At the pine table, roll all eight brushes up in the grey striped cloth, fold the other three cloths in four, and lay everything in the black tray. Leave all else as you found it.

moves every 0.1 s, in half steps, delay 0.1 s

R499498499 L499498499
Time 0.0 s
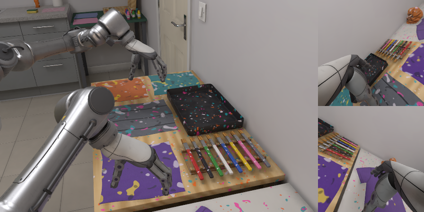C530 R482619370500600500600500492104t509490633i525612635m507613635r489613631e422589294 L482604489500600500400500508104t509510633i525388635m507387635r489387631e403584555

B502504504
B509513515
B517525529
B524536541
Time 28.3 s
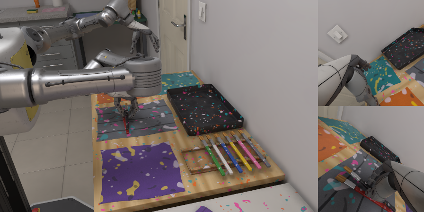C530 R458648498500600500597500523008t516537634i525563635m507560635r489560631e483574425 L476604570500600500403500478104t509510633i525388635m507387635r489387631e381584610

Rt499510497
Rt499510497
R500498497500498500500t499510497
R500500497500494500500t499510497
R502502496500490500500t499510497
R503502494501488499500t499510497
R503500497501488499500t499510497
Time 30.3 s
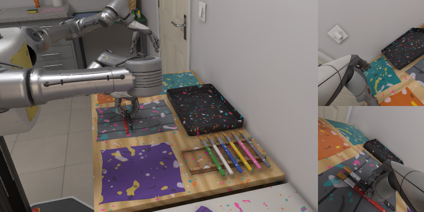C530 R459648498500600500594500533012t516535634i525564635m507562636r489562631e484573422 L476604570500600500403500478104t509510633i525388635m507387635r489387631e381584610

Rt499496500i500505500
Rt500499500
hold
Rr500501500
hold
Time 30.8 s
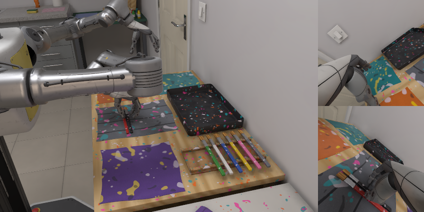C530 R459648498500600500594500533022t515532634i525570635m507570636r489570631e484573422 L476604570500600500403500478104t509510633i525388635m507387635r489387631e381584610

hold
R500492497
R499486496
R502478493
R503474492
R504472490
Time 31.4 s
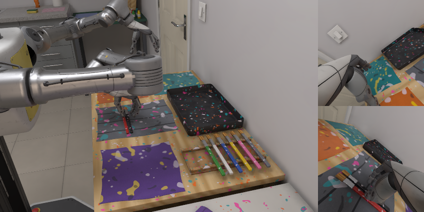C530 R460646498500600500594500533022t515532634i525570635m507570636r489570631e484571421 L476604570500600500403500478104t509510633i525388635m507387635r489387631e381584610

R504472490
R510476485
R516480476499502499500
R525482465500504497500
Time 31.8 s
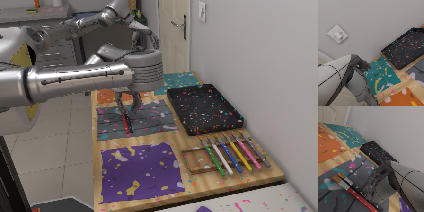C530 R461640496500600500594500533022t515532634i525570635m507570636r489570631e485567418 L476604570500600500403500478104t509510633i525388635m507387635r489387631e381584610

R532482455500504497500
R541482447502506496500
R547484442502508496500
R551486435502508496500
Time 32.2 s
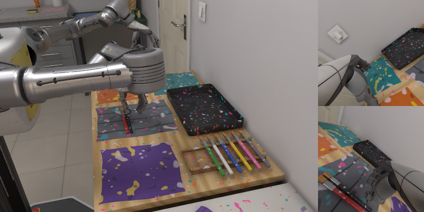C530 R470636486503600501596497529022t515532634i525570635m507570636r489570631e486562403 L476604570500600500403500478104t509510633i525388635m507387635r489387631e381584610

R555486433502508496500
R557486432502506496500
R558488433500506494500
R558492436500506494500
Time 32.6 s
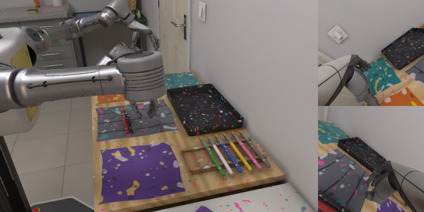C530 R480634474505600501597494525022t515532634i525570635m507570636r489570631e485559390 L476604570500600500403500478104t509510633i525388635m507387635r489387631e380584610

R556494440502504496500
R556498440502502496500
R561500439500502494500
R568502438500502494500
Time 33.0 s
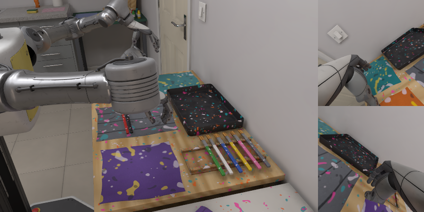C530 R493633462509600502597491522022t515532634i525570635m507570636r489570631e481557373 L476604570500600500403500478104t509510633i525388635m507387635r489387631e380584610

R574504438503502494500
R578506437503502494500
R578506437500500494500
R573506441500500494500
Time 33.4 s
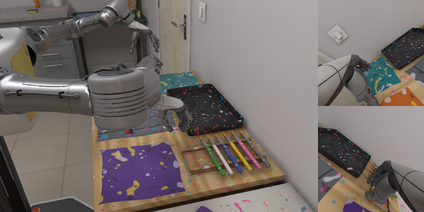C530 R509634449512599503597488521022t515532634i525570635m507570636r489570631e475557359 L476604570500600500403500478104t509510633i525388635m507387635r489387631e380584610

R571510444503502494500
R563510450503502494500
R555510456
R540512467500500497500
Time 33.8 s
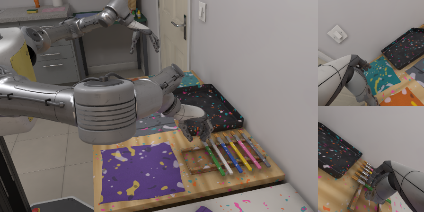C530 R525636438515599503597484520022t515532634i525570635m507570636r489570631e471558351 L476604570500600500403500478104t509510633i525388635m507387635r489387631e380584610

R527512477500500497500
R517516486
R509520492
R503522494
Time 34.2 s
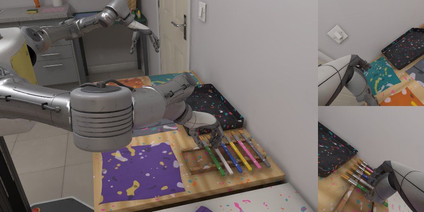C530 R532640432516599503596483521022t515532634i525570635m507570636r489570631e470560349 L476604570500600500403500478104t509510633i525388635m507387635r489387631e380584610

R500518497
R499510499
hold
hold
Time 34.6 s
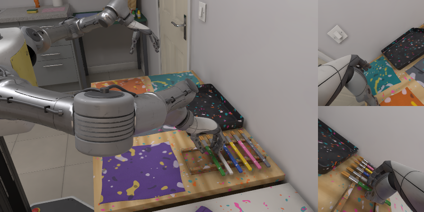C530 R533644432517599503596483520022t515532634i525570635m507570636r489570631e471562350 L476604570500600500403500478104t509510633i525388635m507387635r489387631e380584610

hold
R499500499
R499506499
R500510500
R499510501
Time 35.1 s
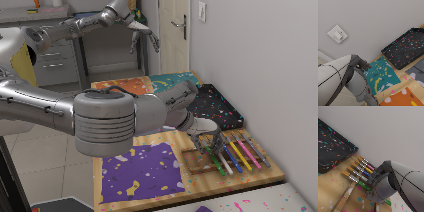C530 R533645432517599503596483520022t515532634i525570635m507570636r489570631e471563350 L476604570500600500403500478104t509510633i525388635m507387635r489387631e380584610

R497510500
R499510499
R500510500
R500510500501502499500
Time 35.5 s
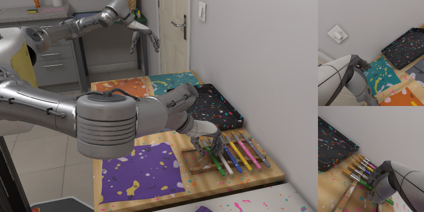C530 R533647432517599503596483520022t515532634i525570635m507570636r489570631e471564350 L476604570500600500403500478104t509510633i525388635m507387635r489387631e380584610

R499508499
hold
hold
hold
R501498499t500503500i500497500m500497500r500497500
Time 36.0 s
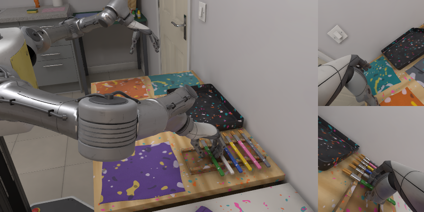C530 R533649432517598504596482519022t515532634i525570635m507570636r489570631e471566351 L476604570500600500403500478104t509510633i525388635m507387635r489387631e380584610

R504498499t500504499i500499500m500498499r500494500
R504500499500498500500t501508498i499497499m500497499
R503500500t501512497i499495499m500496499
Rt501510497
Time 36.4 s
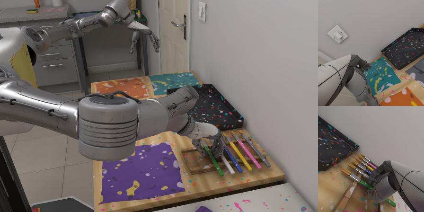C530 R534649432517598504596482520014t516537633i525567635m507567635r489565631e471566351 L476604570500600500403500478104t509510633i525388635m507387635r489387631e380584610

Rt500507498i500496499
R499498499t500506498i500496499r500498499
Rt500506498m500498499
Rt500507498
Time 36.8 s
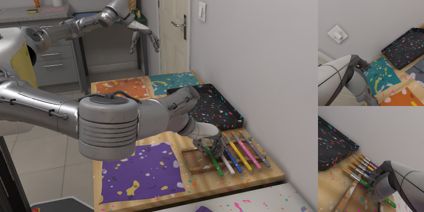C530 R534649432517598504596482520009t517540633i525565635m507565635r489565631e472566351 L476604570500600500403500478104t509510633i525388635m507387635r489387631e380584610

Rt500507498r500499500
Rt500507498
Rt500507498
Rt500507498
Rt500507498i499496499
Rt500507498
Rt500507498
Rt500508498
Rt500508498
R497494500t500508498m499498500
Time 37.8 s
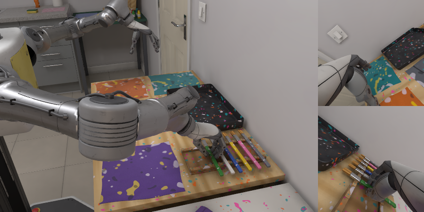C530 R534649432517598504596482520009t517540633i524565635m507565634r489565631e472566351 L476604570500600500403500478104t509510633i525388635m507387635r489387631e380584610

R497486500t500508498i500495499
R496478498t500508497m500497499
R494472497t500508497
R493466498t500509497i499494498m500497499
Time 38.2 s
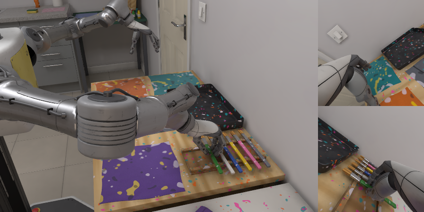C530 R534646432517598504596482520008t517540633i525565635m506565635r489565631e471564350 L476604570500600500403500478104t509510633i525388635m507387635r489387631e380584610

R493466501
R493470501
R490474501
R484478504499500501500t500509497
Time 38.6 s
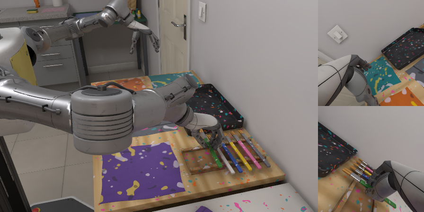C530 R533640432517598504596482520008t517540633i524564635m506564635r489565631e470561349 L476604570500600500403500478104t509510633i525388635m507387635r489387631e380584610

R474484511t500509497
R463488522t500509497
R453488531500500503500t500509497e511488520
R443488541498500504500t500509497e516490529
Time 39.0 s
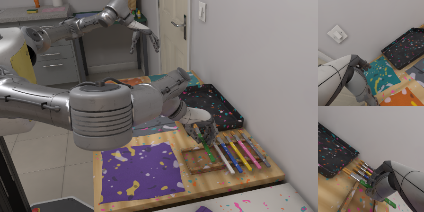C530 R527636436517599503596483520008t517540633i524564635m506564635r489565631e470559350 L476604570500600500403500478104t509510633i525388635m507387635r489387631e380584610

R434488549498500504500t500509497
R428490555498498504500t500509497
R425492558498498507500t500509497
R424494559498500507500t500509497
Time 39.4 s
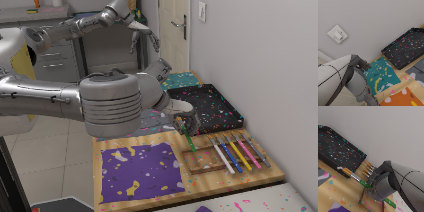C530 R513634446514599503597486521008t517540633i524564635m506564635r489565631e473557356 L476604570500600500403500478104t509510633i525388635m507387635r489387631e381584610

R427494559497500506500t500509497
R432494559498498504500t500509497
R436496558500498506500t500509497
R438500557500500506500t500509497
